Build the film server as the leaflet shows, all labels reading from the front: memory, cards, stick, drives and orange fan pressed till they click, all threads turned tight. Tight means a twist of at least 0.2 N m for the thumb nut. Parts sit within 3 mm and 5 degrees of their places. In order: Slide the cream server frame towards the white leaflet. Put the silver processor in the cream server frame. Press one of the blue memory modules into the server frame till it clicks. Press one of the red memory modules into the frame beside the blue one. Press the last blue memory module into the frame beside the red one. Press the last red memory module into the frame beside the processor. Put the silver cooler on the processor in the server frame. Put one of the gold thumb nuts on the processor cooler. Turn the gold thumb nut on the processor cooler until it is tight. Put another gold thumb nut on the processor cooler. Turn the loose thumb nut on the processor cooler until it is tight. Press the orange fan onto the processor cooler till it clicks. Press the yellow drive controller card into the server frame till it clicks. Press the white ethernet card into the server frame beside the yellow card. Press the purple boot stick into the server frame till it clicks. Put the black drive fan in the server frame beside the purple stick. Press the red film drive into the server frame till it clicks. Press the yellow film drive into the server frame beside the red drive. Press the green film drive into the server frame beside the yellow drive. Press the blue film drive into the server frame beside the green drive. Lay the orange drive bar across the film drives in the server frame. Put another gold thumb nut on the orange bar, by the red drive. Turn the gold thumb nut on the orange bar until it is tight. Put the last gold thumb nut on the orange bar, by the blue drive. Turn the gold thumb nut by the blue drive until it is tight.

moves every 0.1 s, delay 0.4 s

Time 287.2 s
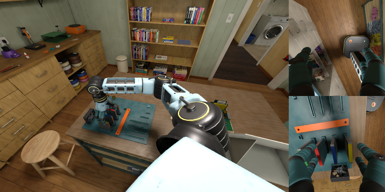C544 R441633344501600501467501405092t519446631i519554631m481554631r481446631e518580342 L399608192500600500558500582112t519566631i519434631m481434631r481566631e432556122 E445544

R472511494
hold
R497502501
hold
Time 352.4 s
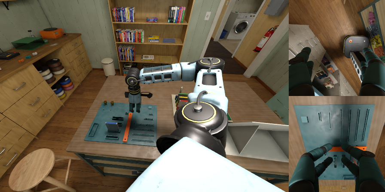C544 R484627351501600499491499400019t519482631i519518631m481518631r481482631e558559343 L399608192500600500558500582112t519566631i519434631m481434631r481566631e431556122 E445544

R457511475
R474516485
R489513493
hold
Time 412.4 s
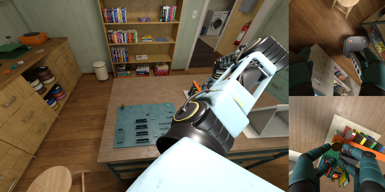C544 R611626387507600504456500590028t519478631i519522631m481510627r481490627e581535322 L399608192500600500558500582112t519566631i519434631m481434631r481566631e431556122 E445544

R497499503500465500500
R494499505500444500500m500502500
R492499506500433500500
R490499504500428500500e511511490
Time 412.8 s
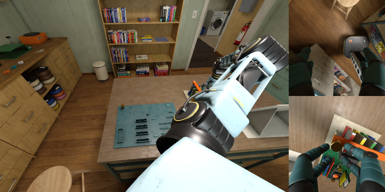C544 R611626387507600504456500590031t519477631i519524631m481521631r481479631e582535322 L399608192500600500558500582112t519566631i519434631m481434631r481566631e431556122 E445544

R490500503500427500500
R489500500500426500500
R489500498501426500500
R490499495501426500500
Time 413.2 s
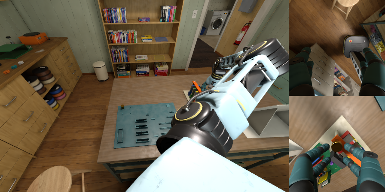C544 R609626388504600507412500548031t519477631i519524631m481523631r481478631e584538320 L399608192500600500558500582112t519566631i519434631m481434631r481566631e431556122 E445544

R491499493500427500500
R492499491500427500500e506510495
R494499490500427500500e506511495
R496500490500426500500e504509495
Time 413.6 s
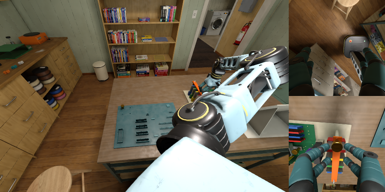C544 R606626389497600508406500465031t519477631i519524631m481523631r481478631e587541317 L399608192500600500558500582112t519566631i519434631m481434631r481566631e431556122 E445544

R498500489500426500500e503508497
R500500489500426500500e502506498
R503499489500426500500e502505497
R505499490500427500500e502505498
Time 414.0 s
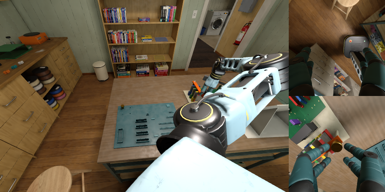C544 R603626386492600503465500406031t519477631i519524631m481523631r481478631e589544315 L399608192500600500558500582112t519566631i519434631m481434631r481566631e431556122 E445544

R507499491500427500500e502505498
R508499493500427500500e502506499
R510499495500426500500
R510500497500426500500
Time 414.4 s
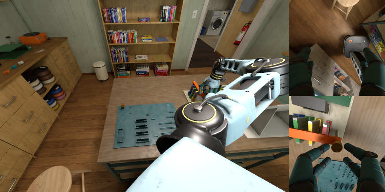C544 R603626382493600496548500412031t519477631i519524631m481523631r481478631e590546314 L399608192500600500558500582112t519566631i519434631m481434631r481566631e431556122 E445544

R511500499500426500500
R510500501500426500500
R510499503500426500500e502505497
R507499504500440500500t500505500i500495500m500491500r500504500
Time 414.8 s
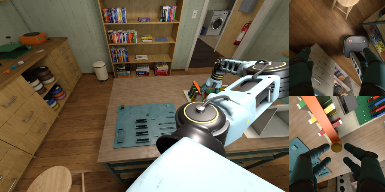C544 R606626380498600492598500478031t519477631i519524631m481523631r481478631e590548314 L399608192500600500558500582112t519566631i519434631m481434631r481566631e431556122 E445544

R504499502500464500500
Rt500505500i500495500m500496500r500504500
R500499500500497500500t500499500i500495500m500496500r500504500
R498499498500514500500t500499500i500499500r500504500
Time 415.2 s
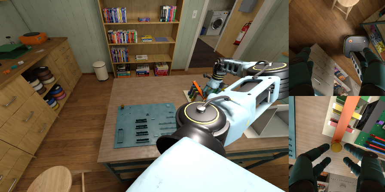C544 R610627381505600493581500559031t519477631i519523631m481523631r481478631e591549313 L399608192500600500558500582112t519566631i519434631m481434631r481566631e431556122 E445544

R495500496500537500500t500502500i500498499m500499500r500501500
R493500495500556500500t500507498i500491496m500493497r500506497
R491499495500567500500t500512496i500483493m500487494r500513494e499497501
R490499497500571500500t500514495i500480492m500484492r500516493e499497500
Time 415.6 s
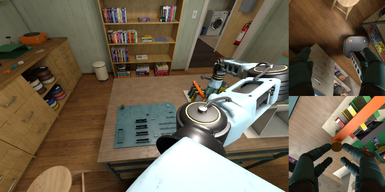C544 R611627381506600494567500574023t519480631i519519632m481516631r481483631e591549313 L399608192500600500558500582112t519566631i519434631m481434631r481566631e431556122 E445544

R489499499500572500500t500513495e499497501
R489499501500573500500t500513495m500492497r500508497e499496501
R490499504500573500500e499498501
R491499506500573500500e499498502
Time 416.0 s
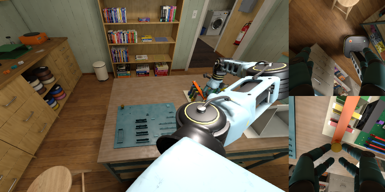C544 R608627380501600492598500522020t518482631i519517630m481507627r481491627e590548314 L399608192500600500558500582112t519566631i519434631m481434631r481566631e431557122 E445544

R492499507500572500500e499497503
R494499509500572500500e498495502
R496499510500572500500e497493502
R499499510500573500500e497493503
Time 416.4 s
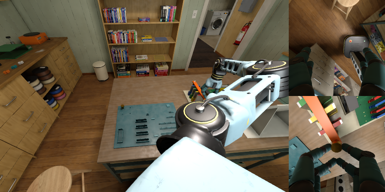C544 R605627381495600493581500441019t518482630i519517631m481505627r481493627e590547314 L399608192500600500558500582112t519566631i519434631m481434631r481566631e431556122 E445544

R501499510500573500500e497494503
R503499510500573500500e497494502
R505498509500572500500
R507498508500572500500
